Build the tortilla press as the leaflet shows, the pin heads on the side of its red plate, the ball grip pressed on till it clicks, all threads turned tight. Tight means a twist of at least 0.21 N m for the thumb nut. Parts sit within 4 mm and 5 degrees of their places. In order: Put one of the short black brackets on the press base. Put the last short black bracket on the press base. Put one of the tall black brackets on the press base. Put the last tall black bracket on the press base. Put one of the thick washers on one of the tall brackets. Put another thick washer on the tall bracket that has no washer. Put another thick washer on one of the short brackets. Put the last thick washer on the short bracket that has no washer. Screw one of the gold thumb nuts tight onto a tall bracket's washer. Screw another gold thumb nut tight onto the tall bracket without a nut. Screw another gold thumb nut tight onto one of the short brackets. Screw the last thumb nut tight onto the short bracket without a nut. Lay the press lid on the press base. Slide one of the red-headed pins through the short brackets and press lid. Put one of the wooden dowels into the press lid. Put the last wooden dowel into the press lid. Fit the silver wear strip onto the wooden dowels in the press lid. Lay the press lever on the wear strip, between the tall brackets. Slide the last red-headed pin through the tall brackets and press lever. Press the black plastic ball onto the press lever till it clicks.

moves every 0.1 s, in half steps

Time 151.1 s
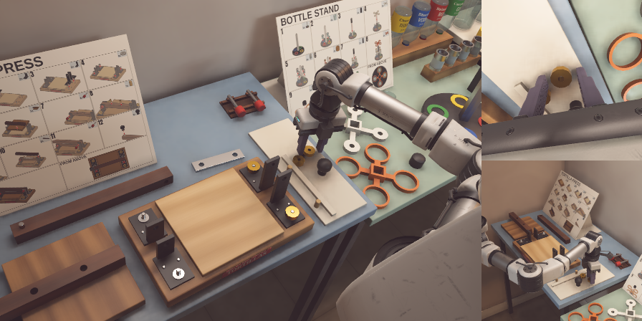C549 R572709449500600501597500526042e637653386

hold
hold
hold
R500500500500500500479
hold
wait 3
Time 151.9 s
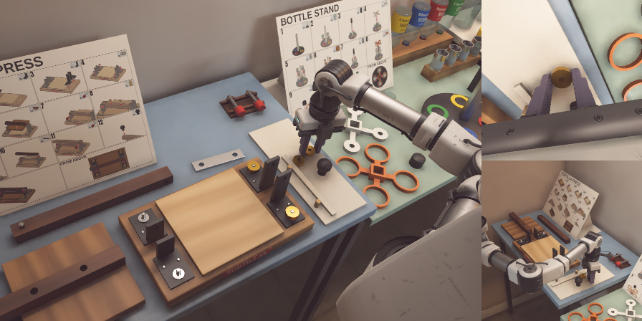C549 R572709449500600501597500526029e637653386

hold
R498486496500498500500
R496460488500490500500
R492446462500472500490
R485450426500446500500
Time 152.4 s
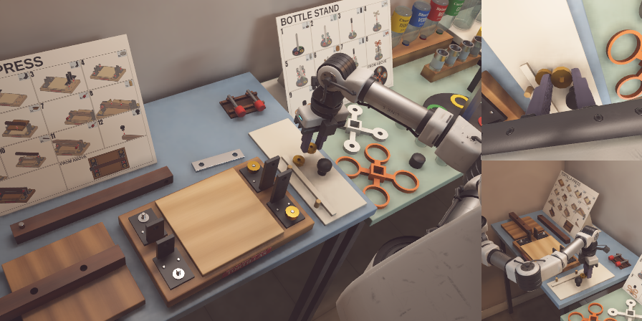C549 R570701443500600501591500541029e639649384

R481464404500428500500e532492468
R477478392498422500500e526502472
R477486390498420500500e526504472
R477488390498420500500e522506476
R475490388498422500500
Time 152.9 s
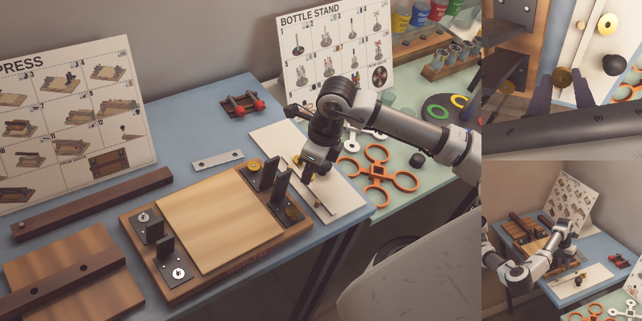C549 R565696414500600502540498592029e646648376

R471490390498422500500
R463490394498420500500
R453492395498420500500
R441494403498420500500
R429496413498422500500
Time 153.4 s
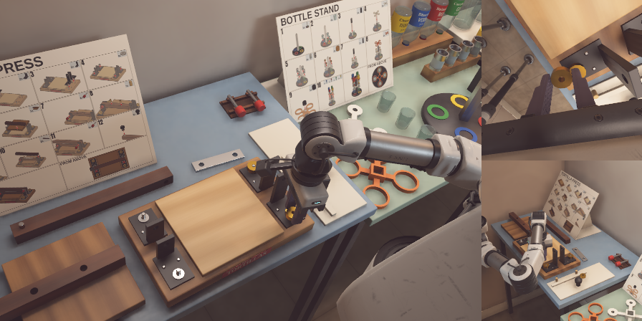C549 R554694388500600502474498597029e643649380

R417496423498422500500
R409498433498420500500
R403498441500420500500
R399500447500422500500
R397500451498422502500
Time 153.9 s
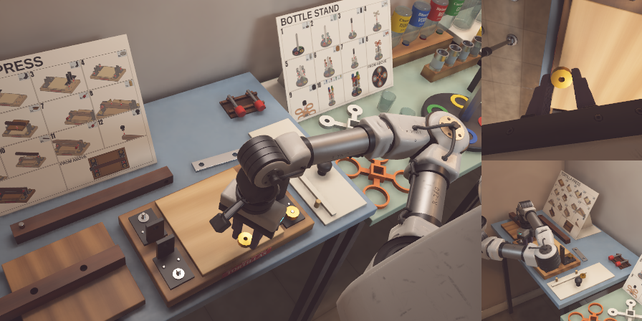C549 R529693371500600502415500553029e613646400

R397500453498422502500e357508542
R399502455500424502500
R401504455500426502500
R414508461500436500500
R440516473500454500500
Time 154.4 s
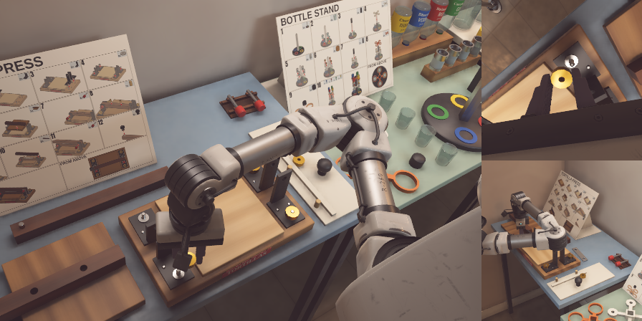C549 R502694358500600501401500485029e577647408

R468514486500474502500
R488506496
hold
R500500500
hold
R502502500
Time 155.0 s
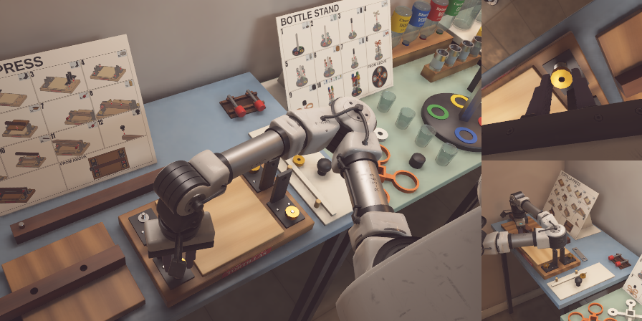C549 R498696356499600501403499474029e572649408

R502508502
R500512502
R500510500
R500510498
R500512500
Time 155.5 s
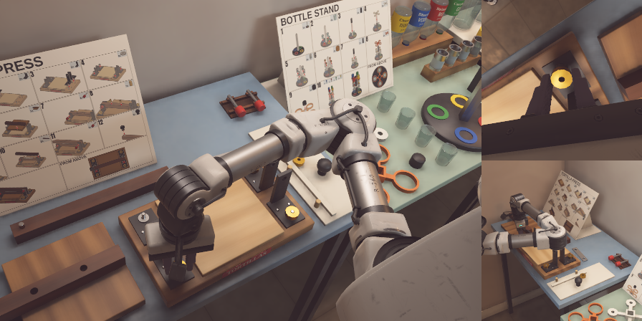C549 R498699356499600501403499474029e572650408

R500512500
R500510500
R500506500500526500500
R500504500498572500500
R500504500498602500500
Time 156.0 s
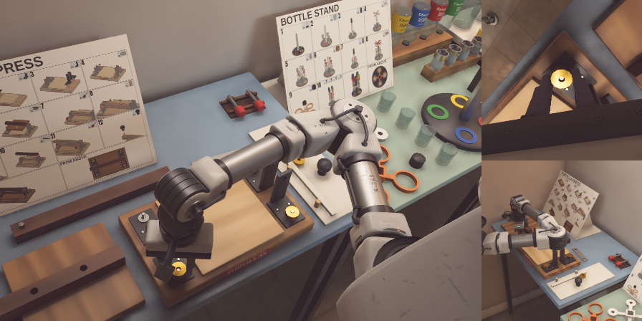C549 R498701356499600500400499509029e572650408

R500504500500612500500e502492500
R500504500500616500500
R500504500500616500500
R500504500500614500500
R500504500500614500500
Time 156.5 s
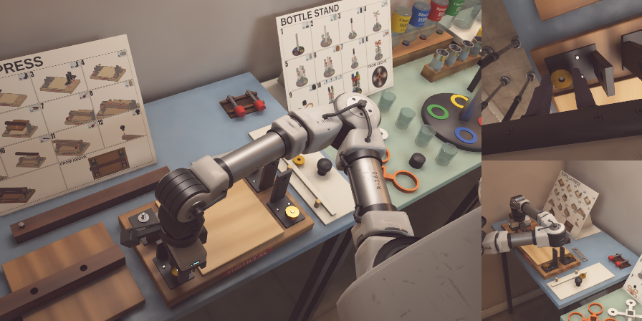C549 R498701356499600501460499592029e573646407

R500504500500616500500
R500504500500616500500e498490498
R500504500500616500500
R498504500500616500500
R498504502500614500500
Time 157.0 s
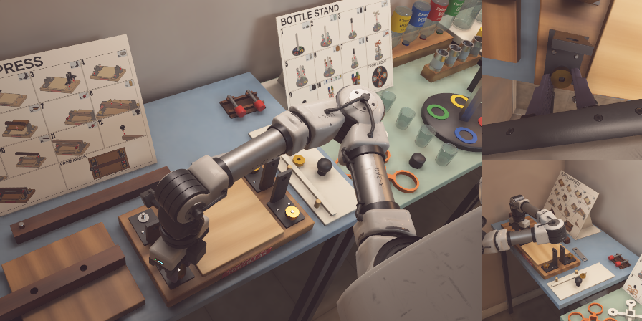C549 R498701356499600501554500584029e573641407

R498504502500614500500
R498504502500616500500
R500504502500616500500
R500504502500616500500
R500504502500616500500e502480496
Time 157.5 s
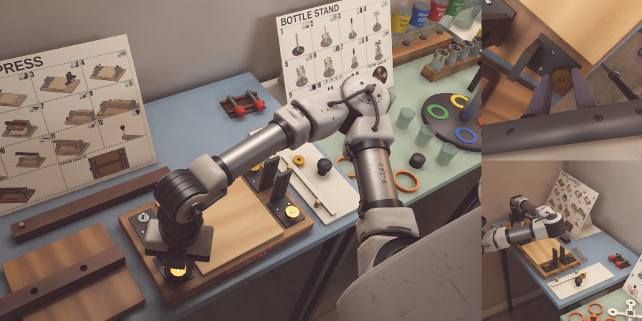C549 R498701356499600501598501482029e573634406

R500504502500590500500
R500504502500544500500
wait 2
R500504502500500500510
R500504502500500500507
hold
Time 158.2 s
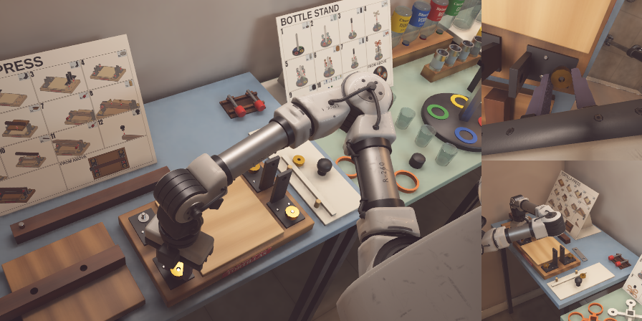C549 R498701356499600501589501454029e573632405

hold
hold
hold
R500500500500492500500
R500498500500454500500
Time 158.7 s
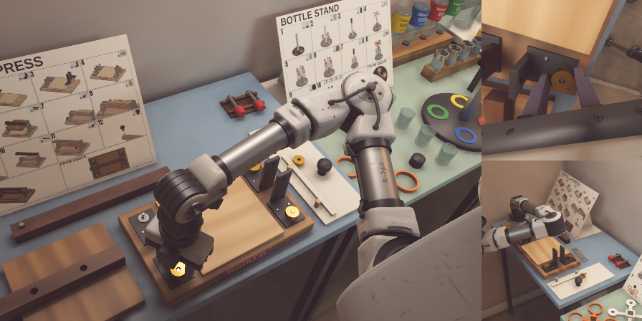C549 R498701356500600501590501456036e573632405

R500498500500412500500
R500498500500392500500
R500500500500388500500e500528506
R500500500500388500500
R500498500500388500500
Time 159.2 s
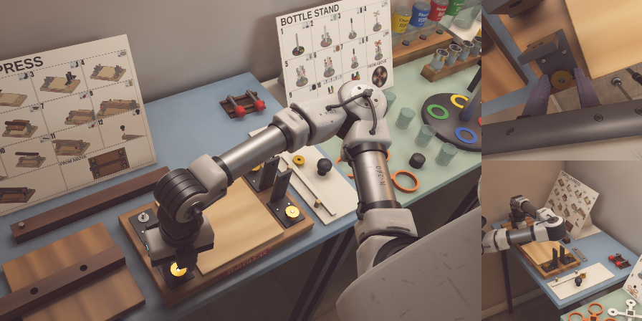C549 R498701356500600501588500548036e573638406

R500498500500390502500
R500500500500390502500
R500502500500388500500e498526504
R500500500502388500500
R500500500500388500500
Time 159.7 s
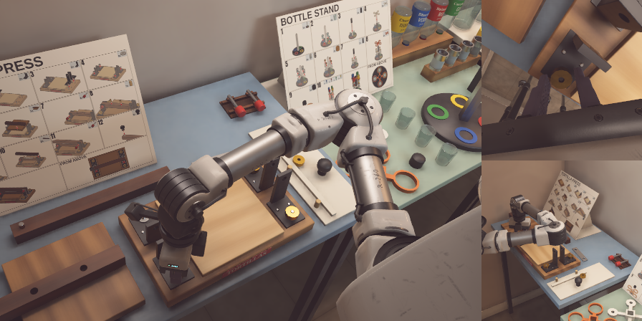C549 R498701356499600501501499600036e573644407

R500500500500388500500
R500500500500390500500e498524502
R500500500500390500500
R500500500500388500500
R500500500500388500500
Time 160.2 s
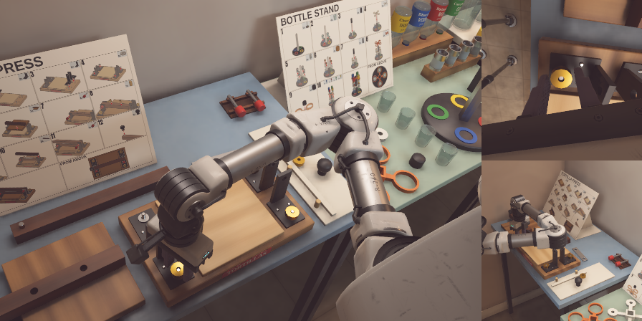C549 R498701356499600500419499559036e573649408

R500500500500388500500
R500500500500388500500
R500502500500390500500e496518500
R500502500500390500500
R500500500500388500500
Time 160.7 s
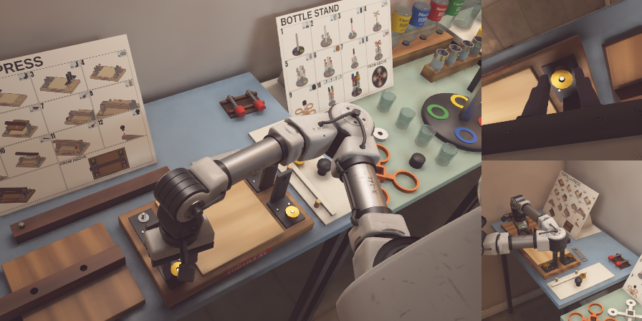C549 R498701356500600500414500450036e572653408

R500498500500388500500
R500500500500388500500
R500500500500390500500e498514500
R500500500500390502500
R500500500502396502500
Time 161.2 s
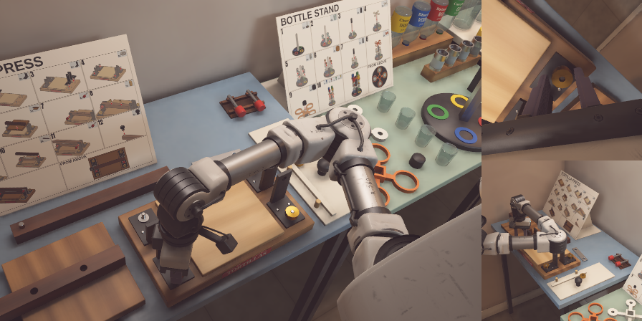C549 R498701356499600500501500400036e572656408

R500502500502434500500
hold
hold
hold
R500500500500500500485
hold
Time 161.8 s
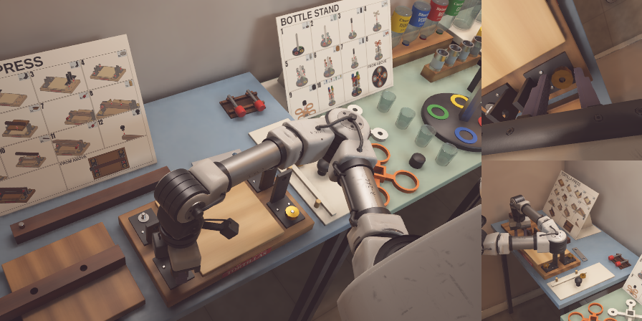C549 R498701356499600501530501405036e571656408

hold
hold
hold
hold
R500500502500526500500e496506498
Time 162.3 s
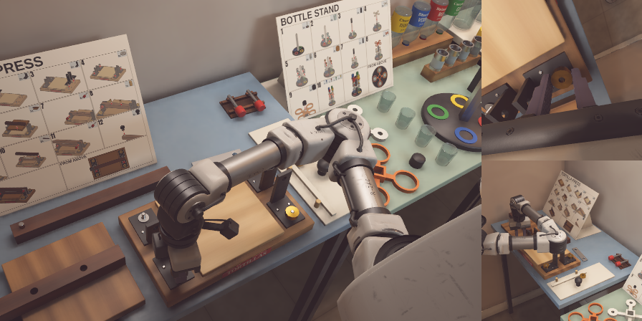C549 R498701356499600501528501404029e571656408

R500500502500572500500
R500500502500604500500
R500500502500614500500
R500500502500614500500
R500500502500614500500
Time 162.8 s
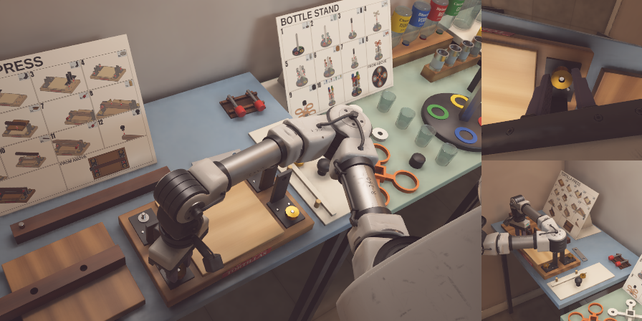C549 R498701356500600501437500423029e572654408

R500500502500616500500
R500500502500616500500e502492500
R500500502500614500500
R500500502500614500500
R500500502500616500500
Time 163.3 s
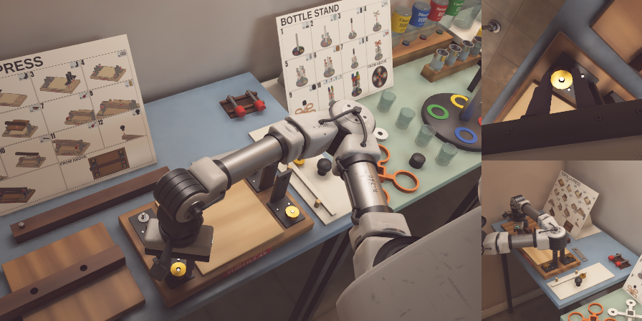C549 R498701356500600500400500508029e572651408

R500500502502616500500
R500500502502614500500
R500500502500614500500e504490500
R500500502500614500500
R500500502502614500500
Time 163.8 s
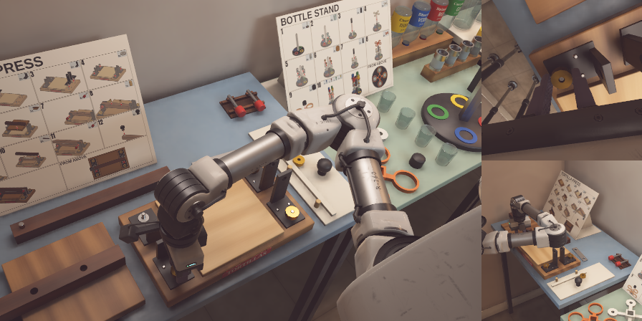C549 R498701356499600500470500595029e573647408

R500500502502616500500
R500500502500616500500
R500500502500614500500
R498500502500614500500
R498500502500616500500
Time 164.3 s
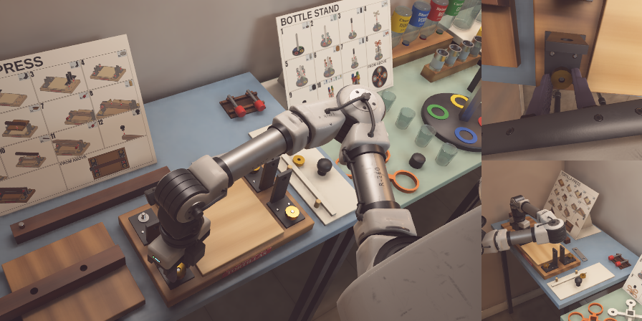C549 R498701356499600500561500579029e573641407

R500500502500616500500e500482496
R500500502500614500500
R500500500500614500500
R500500500500614500490
R500500500500614498500
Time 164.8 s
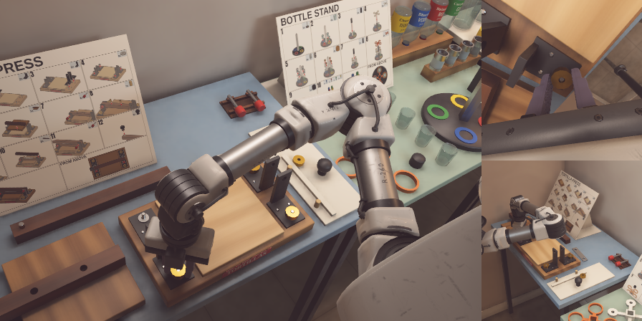C549 R498701356499600501596501472029e574634406

R500500502500588498500
R498500500500542500500
hold
hold
R498500500500500500500
hold
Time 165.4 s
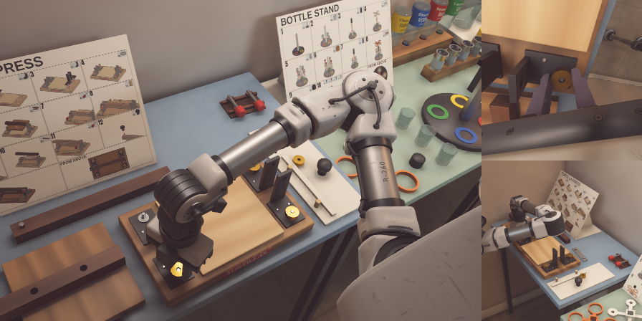C549 R498701356500600501584501445028e573631405

hold
hold
hold
R498500500500498500510
R498500500500498500507
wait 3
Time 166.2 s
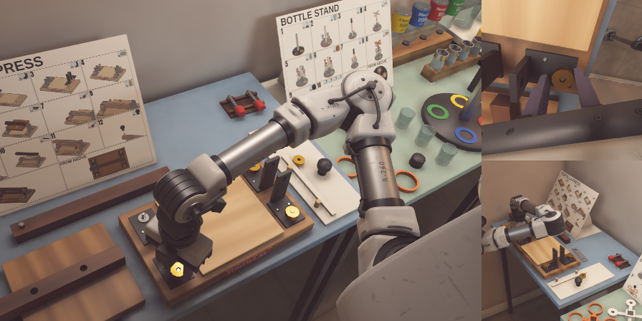C549 R497701356499600501584501445035e573631405

R502500500500500500500
R500500500500476500500e500510502
R500498500500430500500
R500500500500398500500
R500500500500390500500e500526506
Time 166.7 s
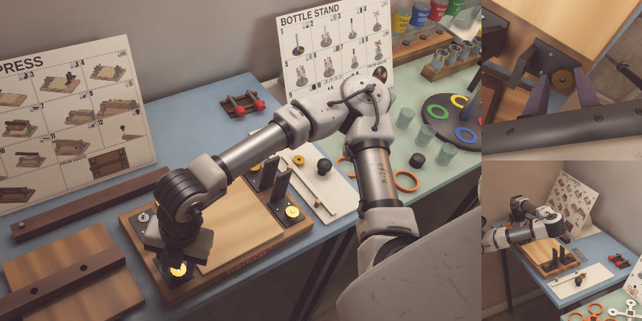C549 R498701356499600501597501477035e573634406

R498500500500388500500
R498500500500388500500
R500500498500388500500e496526504
R500500498500388500500
R500500500500390500500
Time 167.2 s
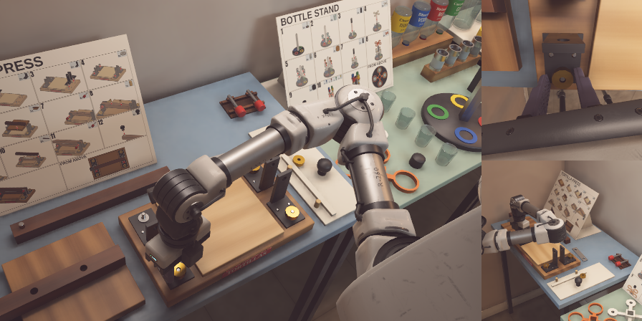C549 R497701356500600500560500580035e572641407

R500500500500390502500
R500500500500388502500
R500500500500388500500e498522502
R500500500500388500500
R500500498500388500500
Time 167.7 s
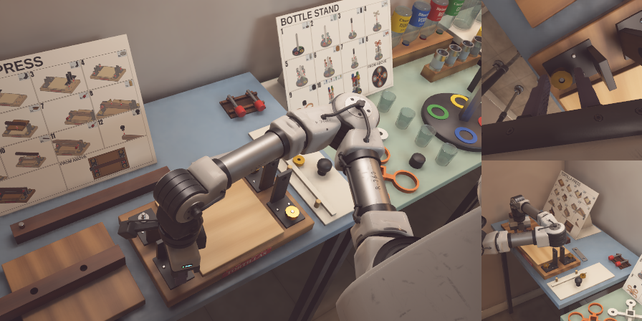C549 R498701356499600500469499595035e572646408

R502500500500390500500
R502500500500390500500
R500500500500388500500e498522502
R500500500500388500500
R500502500502390500500
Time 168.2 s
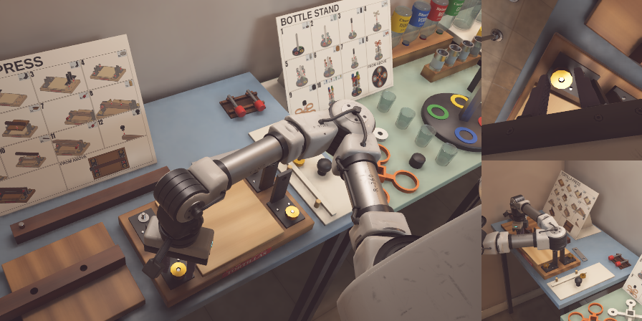C549 R498701356499600500400499510035e572651408

R500502500500390500500
R500500500500388500500e498516500
R500500502500388500500
R500500500500388500500
R500498500500388500500
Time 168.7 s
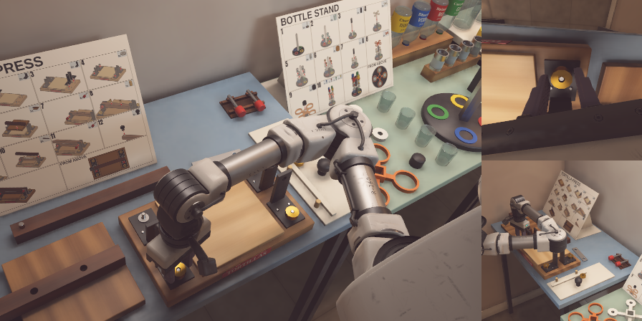C549 R498701356499600500443500418035e572654408

R500500500500388500500
R500500502500390500500e498516500
R500500502500414500500
R500500500500458500500
hold
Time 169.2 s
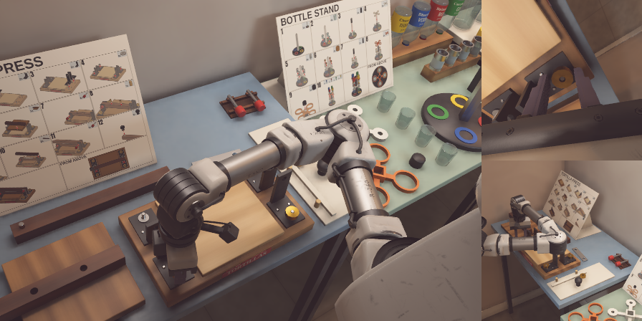C549 R498701356500600500519500402035e571657408

hold
hold
R500500500500500500486
hold
hold
hold
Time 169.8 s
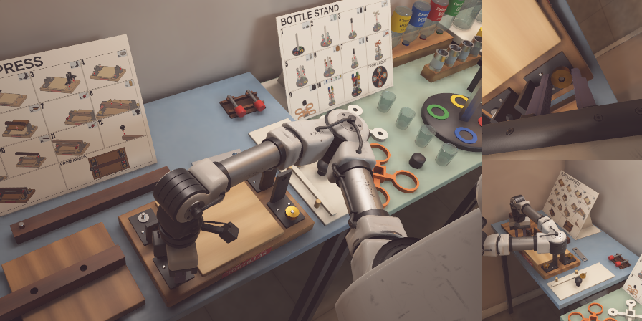C549 R498701356500600500521500402029e571657408

hold
hold
R500500500500526500500
R500500502500572500490
R500500502500602500500
R500500502500610500500e500490502
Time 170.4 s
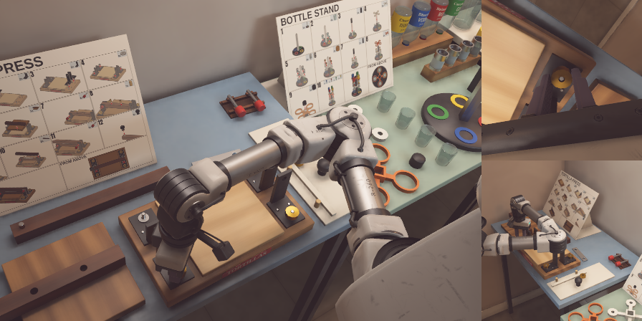C549 R498701356499600500475500403029e572655408

R500500500500612500500
R500500500500612500500
R500500500500610500500
R500500500500610500500e502490500
R500500500500612500500
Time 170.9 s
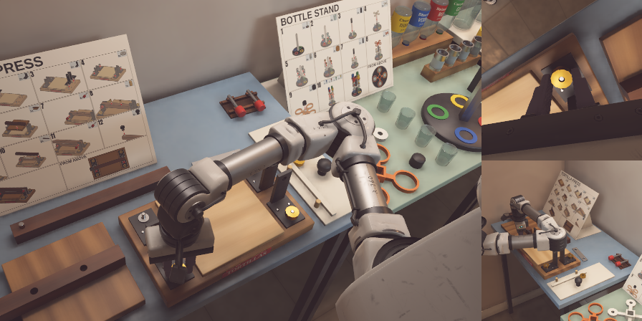C549 R498701356499600500401499484028e572652408

R500500500500612500500
R500500500500612500500e502488500
R500500500500612500500
R500500500500612500500
R500500500500612500500
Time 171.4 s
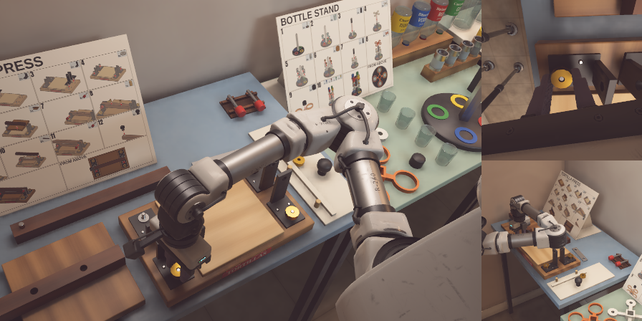C549 R498701356499600501438499578028e573648408

R500500500500612500500e502488500
R500500500500612500500
R500500500500610500500
R498500500500610500500
R498502500500612500500
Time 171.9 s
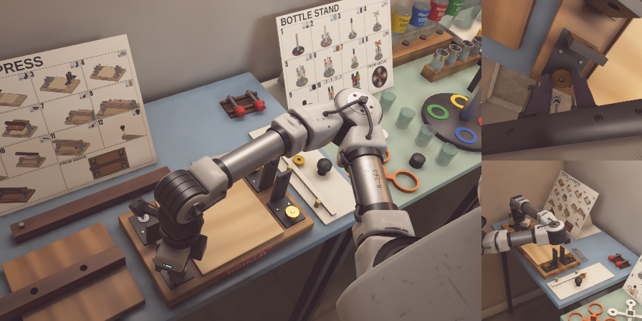C549 R498701356499600501527499596028e573643407

R498502500500612500500e502486500
R498502502500612500500
R498502502500612500500
R500502500500612502500
R500500500500612500490
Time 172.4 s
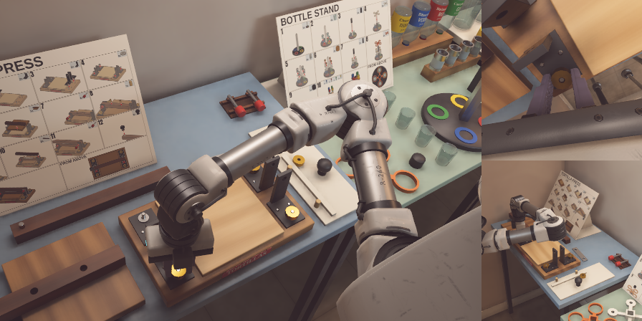C549 R498701356499600501599501513027e573637406

R500500500500612500490e500482496
R500500500500612500500
R500500500500586500500
R498500500500540500500
R498500500500510500500
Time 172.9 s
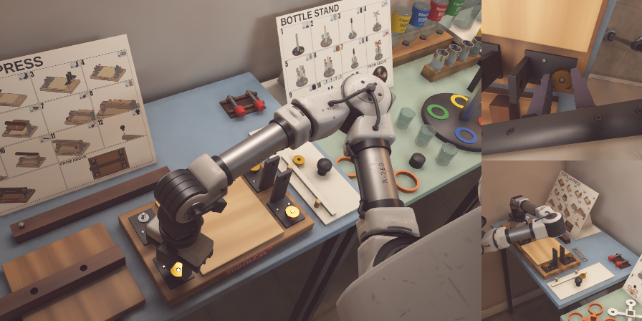C549 R498701356500600501584501445027e573633405

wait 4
R498500500500500500510
R498500500500500500509
hold
R498500500500498500500
hold
